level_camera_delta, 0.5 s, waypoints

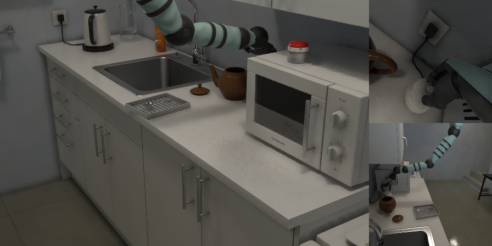R 333 594 1774, 0 100 0, 86 0 52, 34, tips 15 22 125, 23 71 126, 5 71 126, -11 40 65, -27 38 59. Base. Camera 686, -1 38 92, 100 2 0

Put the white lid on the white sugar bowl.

R493470495500500500501t500500500i500500500m500500500r500500500l500500501 B500500500
